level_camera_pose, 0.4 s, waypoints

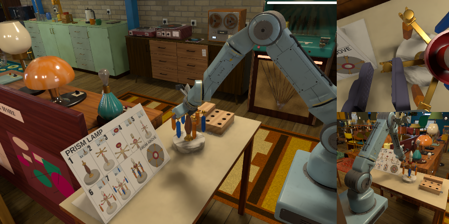R 19 553 1012, -49 76 43, 66 -1 75, 28. Camera 760, -3 47 88, 100 6 0
R505638503451576543566499575028

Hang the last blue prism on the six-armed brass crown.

R509632500
